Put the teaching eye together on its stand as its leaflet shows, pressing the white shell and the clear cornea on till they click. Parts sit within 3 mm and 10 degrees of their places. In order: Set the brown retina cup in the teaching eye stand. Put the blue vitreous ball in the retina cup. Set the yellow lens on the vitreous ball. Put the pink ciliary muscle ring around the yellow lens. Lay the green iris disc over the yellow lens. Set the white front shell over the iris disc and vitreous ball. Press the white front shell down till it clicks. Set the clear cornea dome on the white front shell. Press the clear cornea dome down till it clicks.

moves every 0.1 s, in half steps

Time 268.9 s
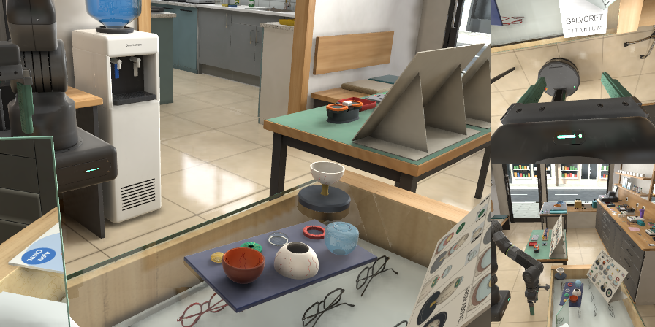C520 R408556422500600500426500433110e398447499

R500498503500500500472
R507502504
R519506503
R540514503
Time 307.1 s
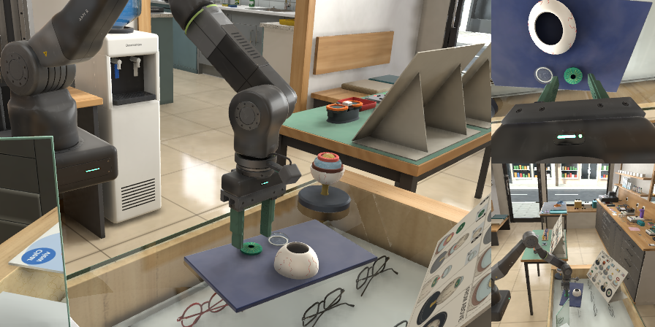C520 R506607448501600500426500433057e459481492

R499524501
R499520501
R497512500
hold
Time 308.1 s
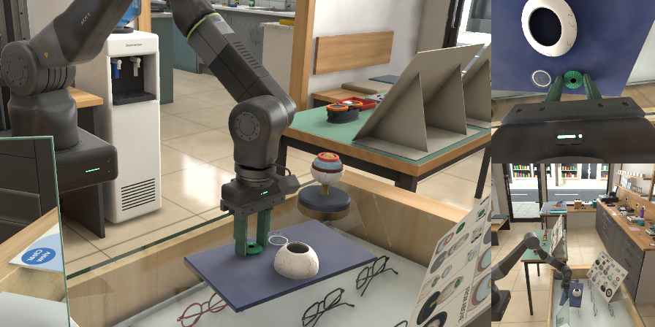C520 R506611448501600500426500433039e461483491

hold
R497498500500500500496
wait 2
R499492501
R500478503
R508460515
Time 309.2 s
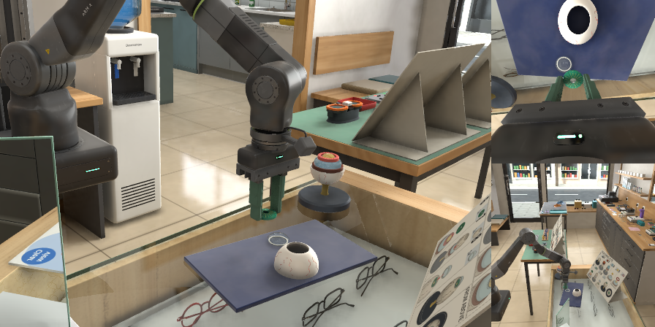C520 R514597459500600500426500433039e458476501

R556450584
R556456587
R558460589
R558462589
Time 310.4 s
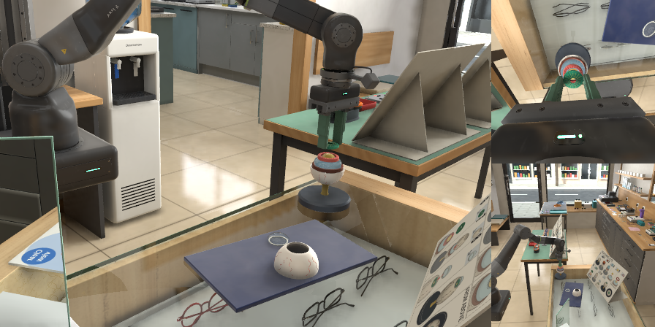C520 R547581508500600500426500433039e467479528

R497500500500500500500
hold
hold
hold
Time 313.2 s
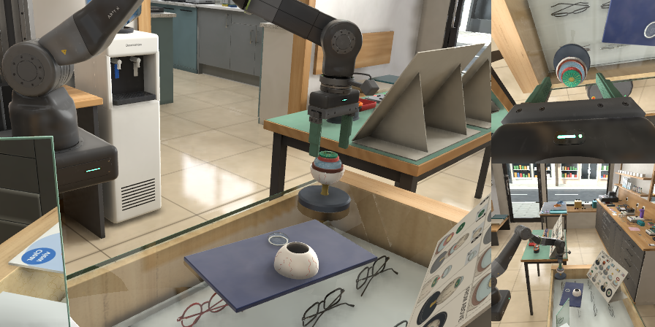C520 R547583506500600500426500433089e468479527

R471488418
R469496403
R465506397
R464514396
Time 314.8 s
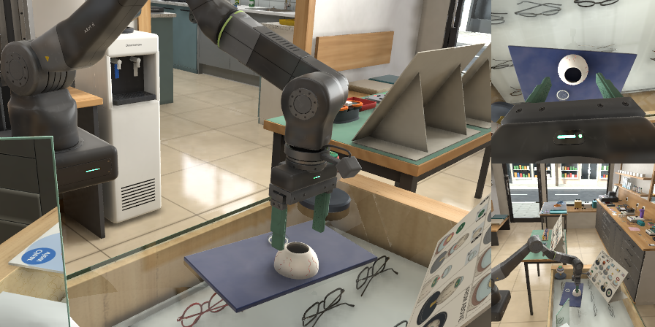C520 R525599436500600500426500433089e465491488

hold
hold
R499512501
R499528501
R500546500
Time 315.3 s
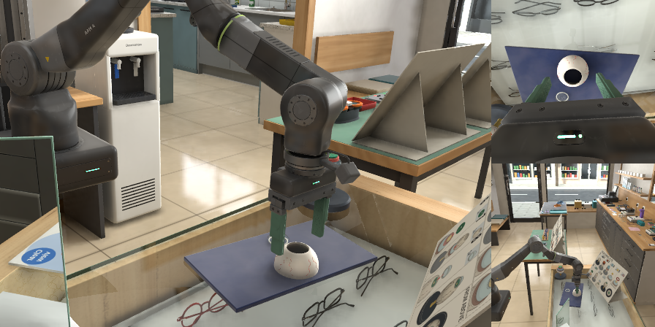C520 R525601436500600500426500433089e466493487

R497552500
R497544500
R497526500
R499512501
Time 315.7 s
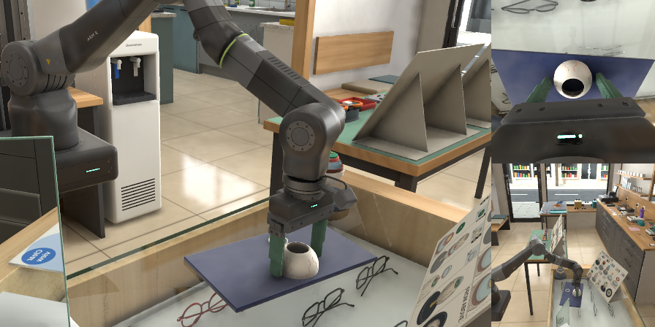C520 R525611436500600500426500433089e469498486

hold
hold
hold
R497498500501500499483
hold
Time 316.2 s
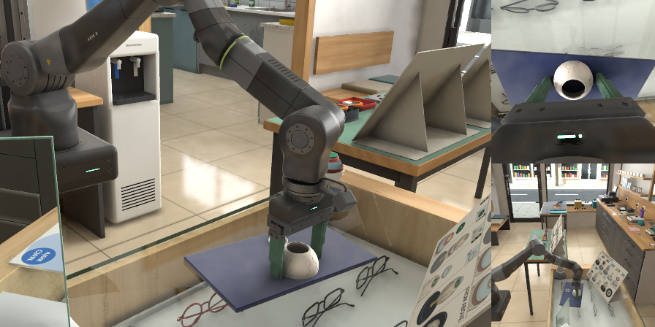C520 R525612436500600500426500433089e469498486

R497498500500500500500
hold
hold
hold
R499492501
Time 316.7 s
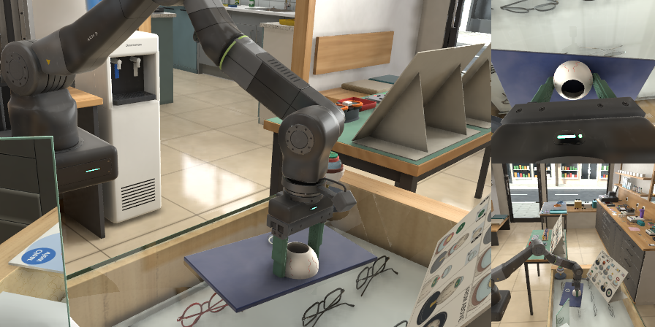C520 R525612436500600500426500433074e469498486

R499482501
R504466517
R510454541
R517448563
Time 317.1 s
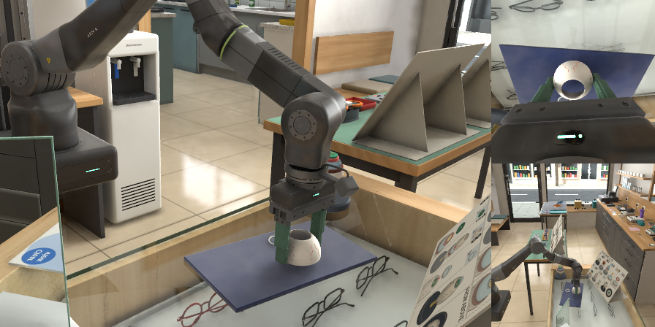C520 R526606440500600500426500433074e468494489

R522444578
R525446586
R525448589
R525452589
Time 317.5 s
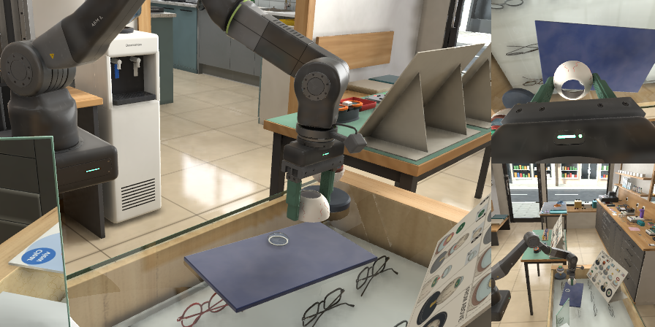C520 R532594458500600500426500433074e467485501

R525452589
R524456591
R525458592
R527460593
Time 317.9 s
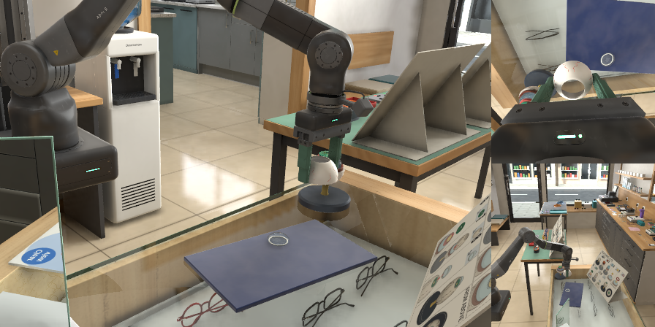C520 R538585478500600500426500433074e466479512

R527464593
R526470595
R526476595
R523492582
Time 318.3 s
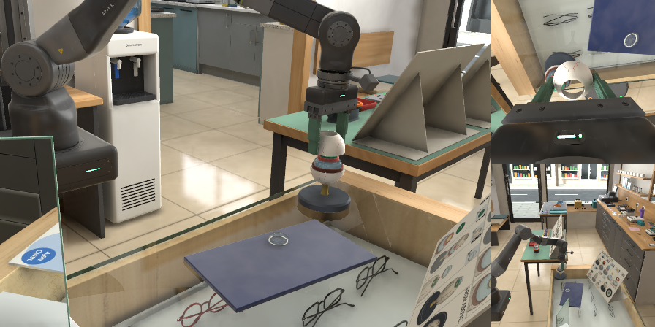C520 R544579499500600500426500433074e466477523

R516510560
R508518536
R502512515
R499504504
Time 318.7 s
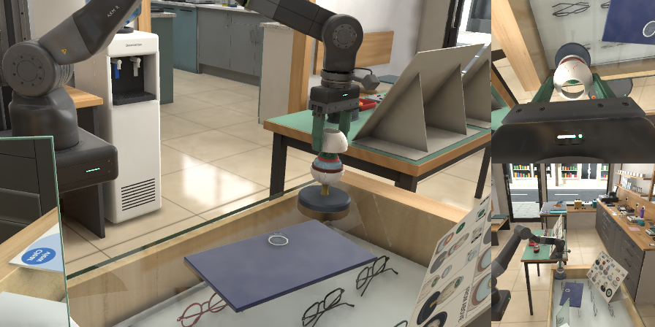C520 R547581508500600500426500433074e468479528

R497500500
hold
hold
R497506500
R497516500
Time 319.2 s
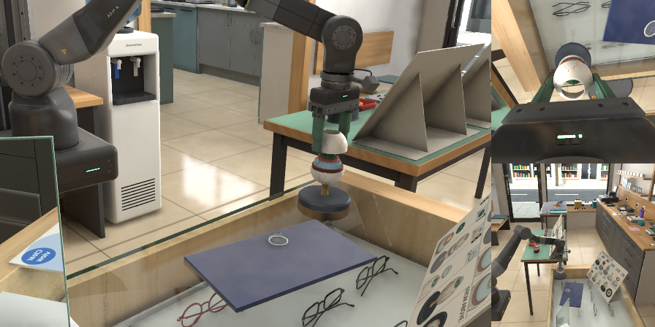C520 R547582508500600500426500433074e468479528

R497530500
R497538500
R497534500
R497522500
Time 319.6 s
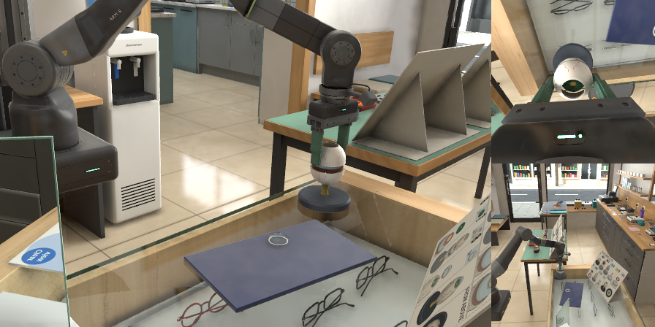C520 R547590508500600500426500433074e471482528

R497514500
R499510501
R500506500
R497500500
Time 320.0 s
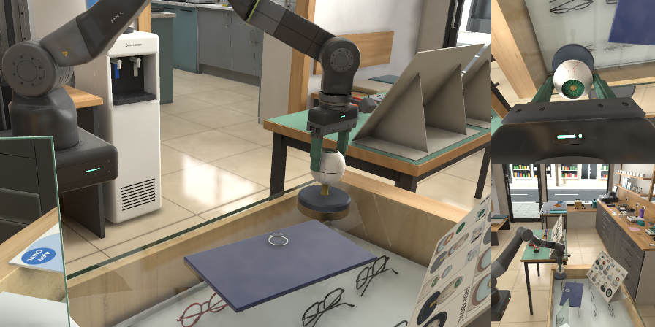C520 R547592508500600500426500433074e472484528

hold
hold
R497500500500500500511
hold
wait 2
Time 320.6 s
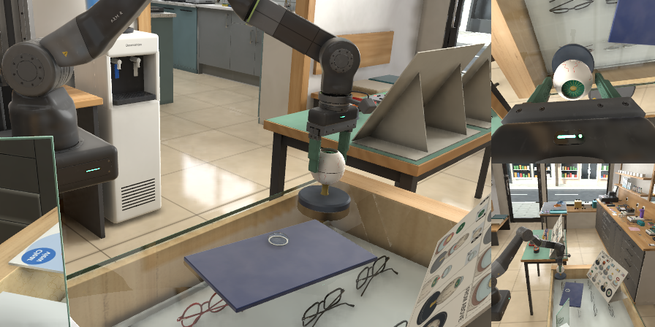C520 R547593508500600500426500433085e472484528

R497496500
R497488500
R497478500
R499464499
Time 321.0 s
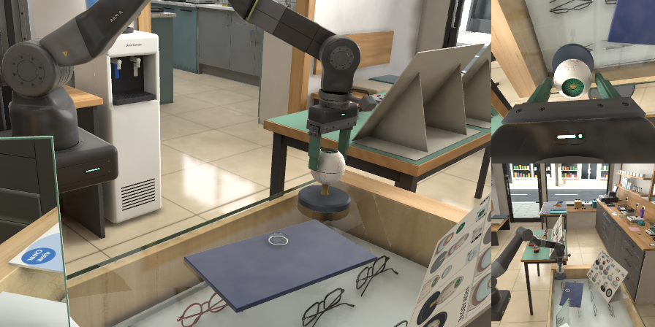C520 R547591508500600500426500433085e471483528

R499456499
R497462500
R497472500
R497486500
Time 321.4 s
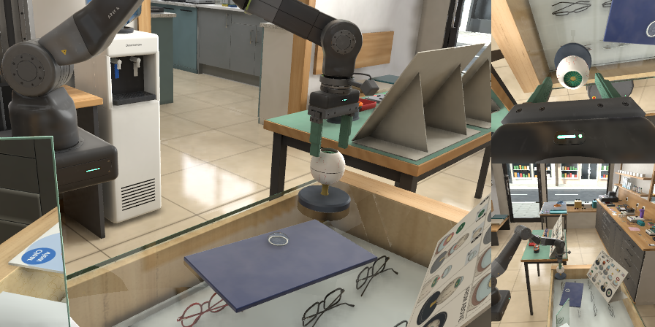C520 R547584508500600500426500433085e468480528

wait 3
R497498500500500500460
R497498500500500500460
R497498500499500499460
hold
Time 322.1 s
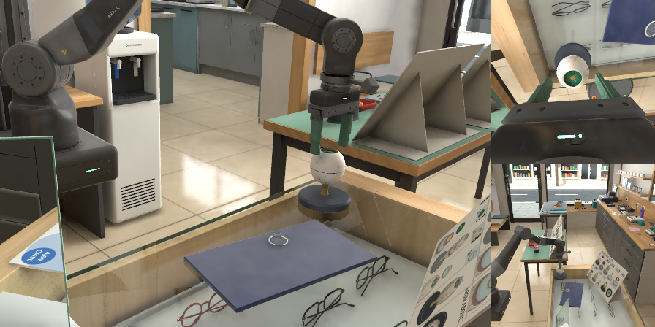C520 R547583508500600500426500433085e468480528

R497498500500500500460
R497498500500500500469
hold
hold
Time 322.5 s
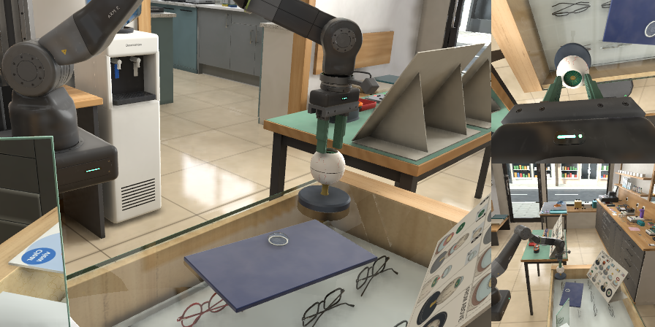C520 R547583508500600500426500433044e468480528

hold
hold
hold
R499502501
R499506501
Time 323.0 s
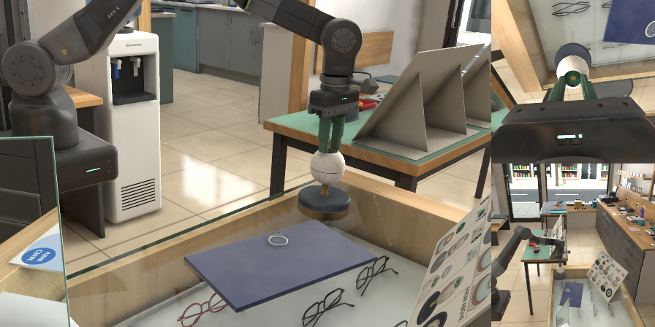C520 R547583508500600500426500433030e468480528

R497506500
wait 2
R497510500
R497516500
R497524500
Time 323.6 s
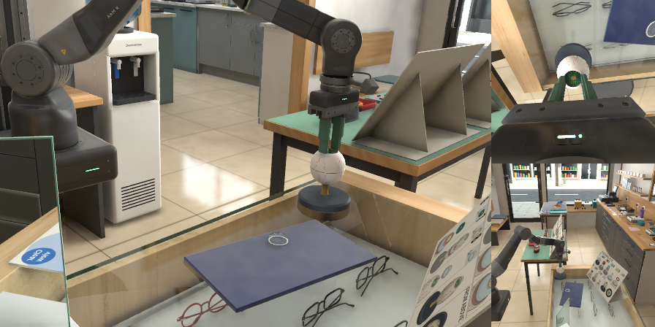C520 R547583508501600499426500433030e469480528

R497528500
R497528500
R497526500501500501500
R497516500
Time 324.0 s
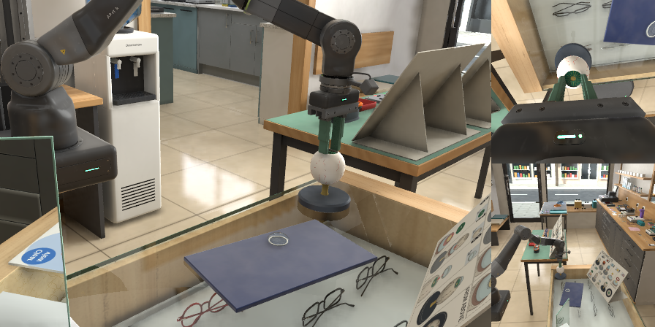C520 R547584508501600500426500433030e469480528

R497506500
R497502500
hold
hold
R496488499500500500525
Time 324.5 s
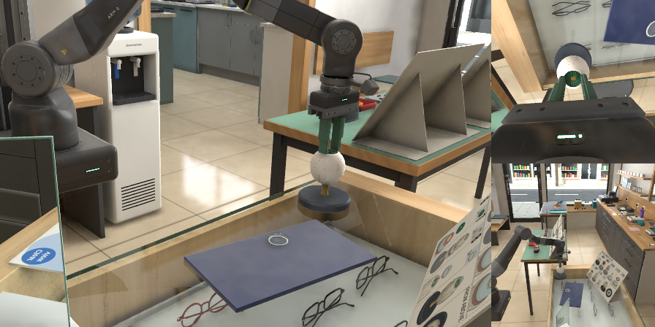C520 R547584508500600500426500433030e469480528

R493476493
R481472473
R467478447
R456496423
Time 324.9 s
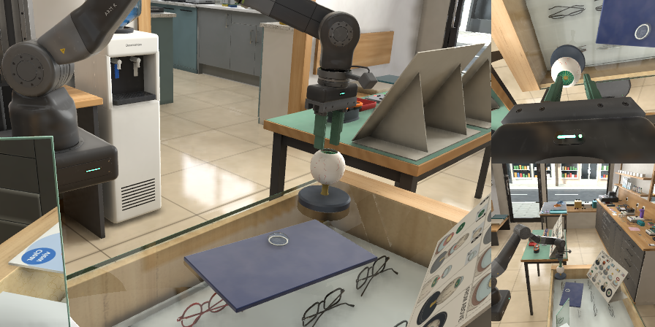C520 R545580504500600500426500433041e465477525

R448516411
R445530408
R446538410
R448544411
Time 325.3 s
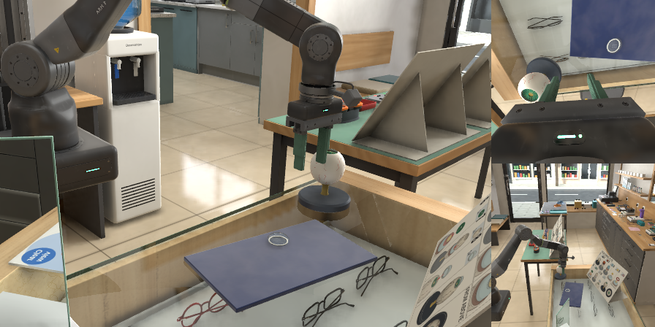C520 R533585482500600500426500433055e463475515

R448548414
R450552415
R453556421
R461554436
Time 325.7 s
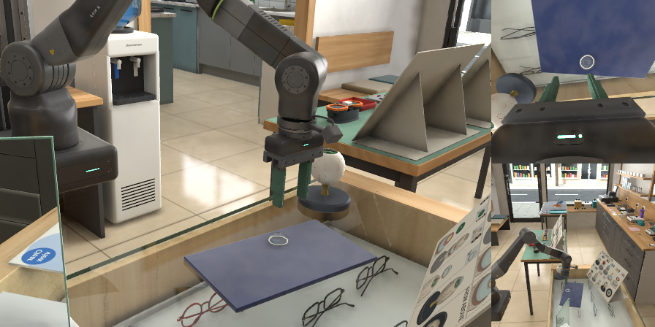C520 R522597464500600500426500433055e463479503

R472544454
R484528475
R494514492
R497504500
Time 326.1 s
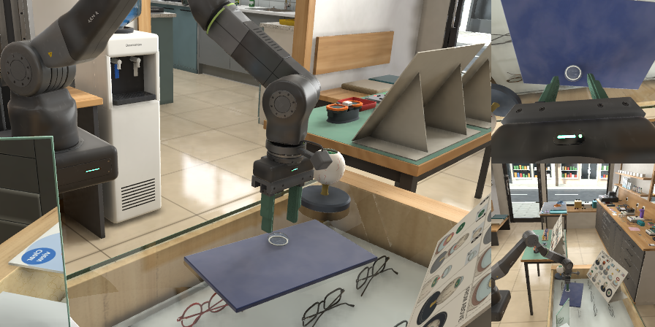C520 R519604457500600500426500433055e464483498

hold
hold
R497506500
R497514500
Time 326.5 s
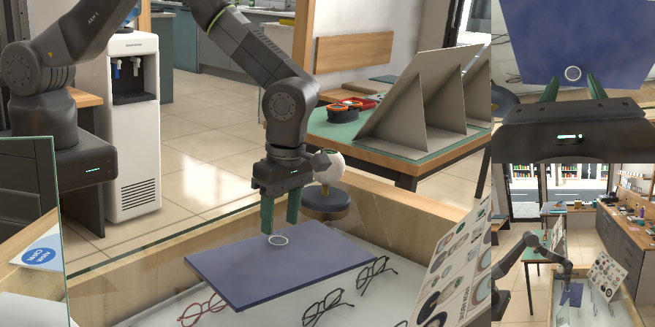C520 R519605457500600500426500433055e464483498

R497524500
R499526501
R499522501
R497516500
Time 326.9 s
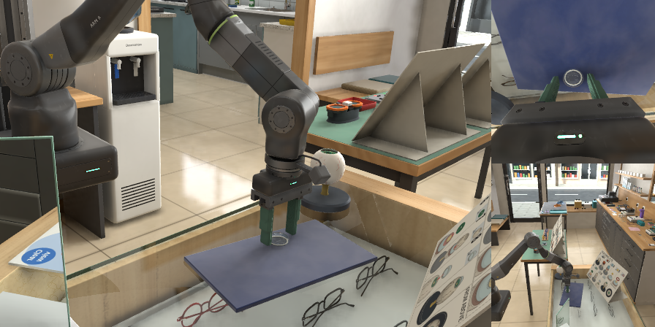C520 R519611458500600500426500433055e466486498

hold
R497500500
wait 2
R499498499500500500483
hold
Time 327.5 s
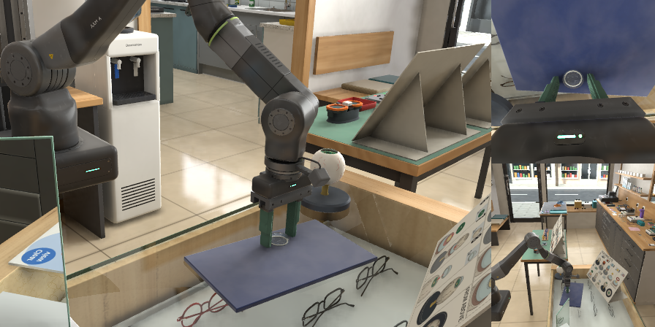C520 R519611457500600500426500433055e467487497

hold
hold
R499498501500500497497
hold
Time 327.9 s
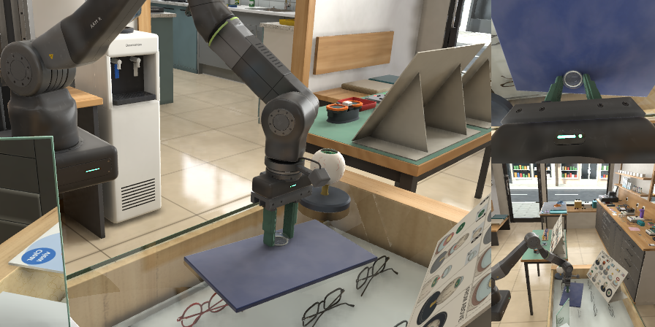C520 R519611457500600500426500433040e467487497

R497494500500500500500
R497484500
R502464507
R507444519
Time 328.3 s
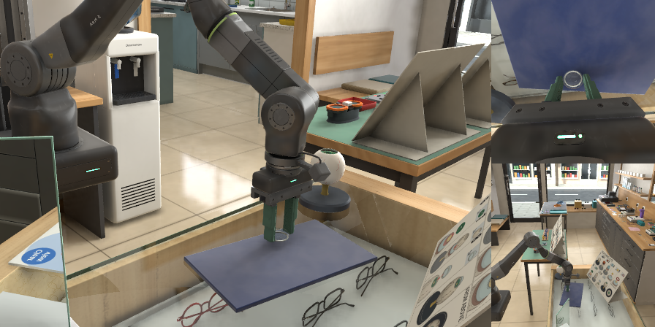C520 R519608458500600500426500433040e465485498

R518434537
R527430554
R534434565
R538440571
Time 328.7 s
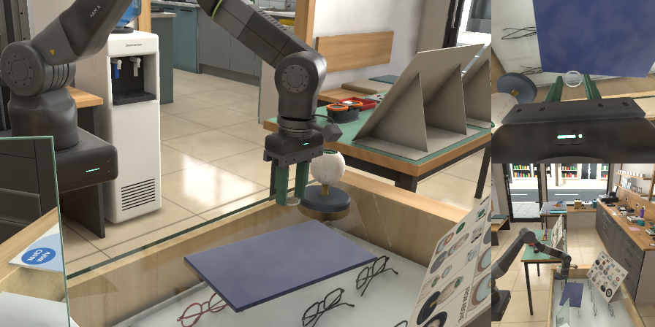C520 R525593469500600500426500433040e462477506

R541448574
R541452577
R543456581
R542460582
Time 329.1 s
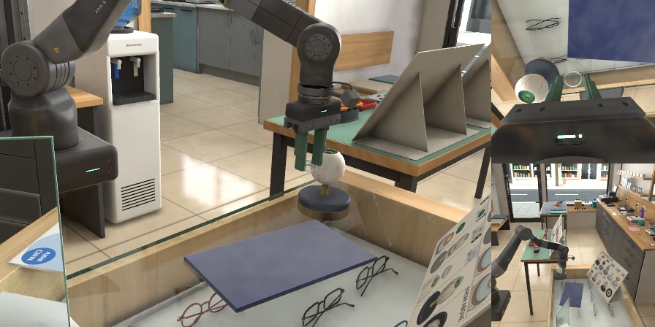C520 R535583485500600500426500433040e462475517

R545466582
R545472582
R538484574
R530496559
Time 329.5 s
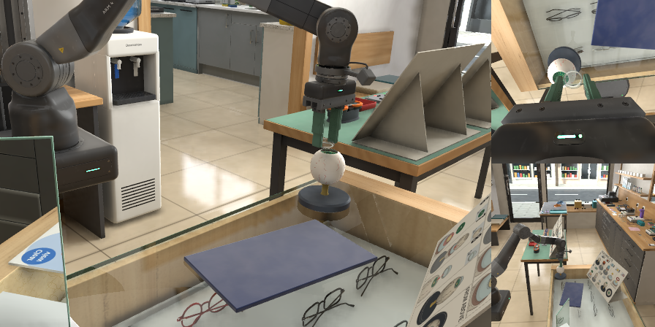C520 R544577503500600500426500433040e465476526

R519502538
R508504518
R499504504
hold
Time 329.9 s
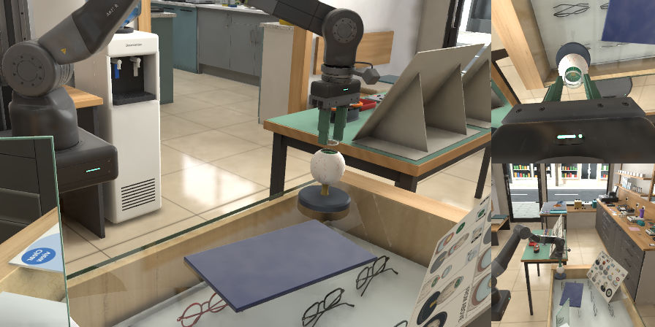C520 R547579508500600500426500433040e467478528

hold
hold
R497504500
R499512499
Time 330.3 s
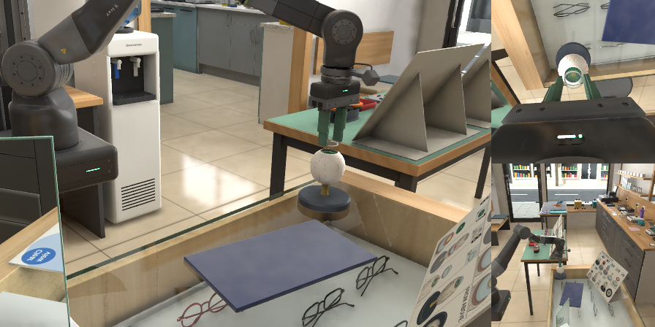C520 R547579508500600500426500433040e467478528

R499516499
R497514500
R497512500
R497510500
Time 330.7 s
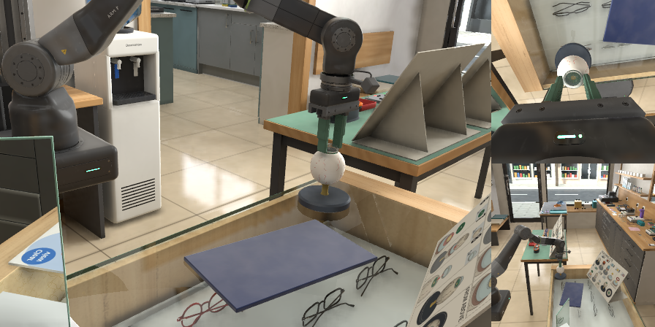C520 R547583508500600500426500433040e468479528

hold
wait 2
R499500501500500500511
hold
hold
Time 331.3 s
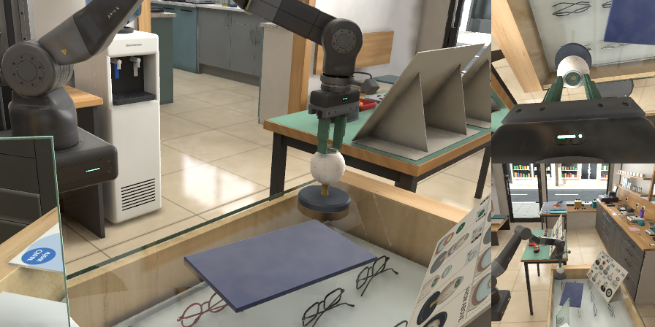C520 R547583508500600500426500433040e468480528

R497500500
hold
hold
R497492500
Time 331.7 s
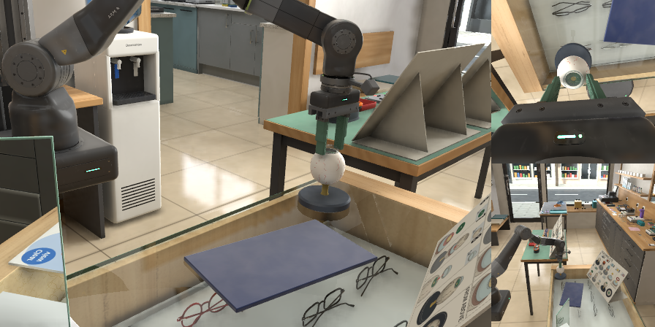C520 R547584508500600500426500433051e468480528

R497486500
R497480500
R497480500
R497484500
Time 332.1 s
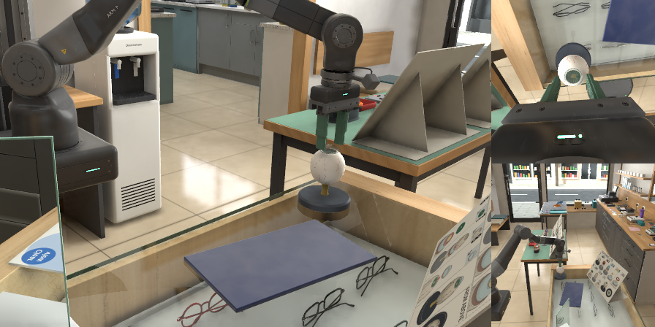C520 R547581508500600500426500433051e467479528

R497490500
hold
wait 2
R497498500500500500461
hold
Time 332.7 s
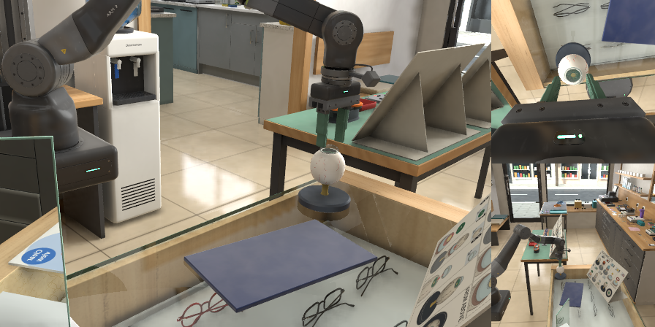C520 R547579508500600500426500433051e467478528

hold
hold
hold
hold
